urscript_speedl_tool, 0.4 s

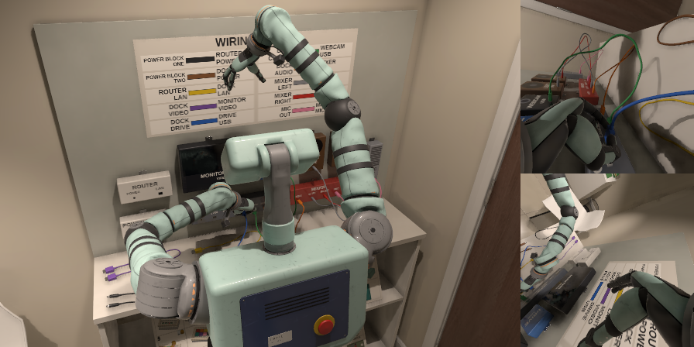R -39 301 1088, 13 84 53, -98 19 -6, 81, tips 13 -10 103, 18 89 104, 3 90 105. L -54 801 1153, -15 83 54, -94 4 -33, 6, tips 14 -26 91, 15 -50 92, 5 -38 53. Base. Camera 921, 0 48 88, 100 -1 0

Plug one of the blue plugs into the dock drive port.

speedl(in_tool([0.000, 0.000, 0.000, 0.00, 0.00, 0.00]), a=5) # right
rq_move(0) # right
set_thumb([0.000, 0.000, 0.000]) # right
set_index([0.000, 0.000, 0.000]) # right
set_middle([0.000, 0.000, 0.000]) # right
speedl(in_tool([0.000, 0.000, 0.054, 0.02, 0.06, -0.01]), a=5) # left
rq_move(255) # left
set_thumb([0.000, 0.000, 0.000]) # left
set_index([0.000, 0.000, 0.000]) # left
set_middle([0.000, 0.000, 0.000]) # left
set_base([0.000, 0.000, 0.000])
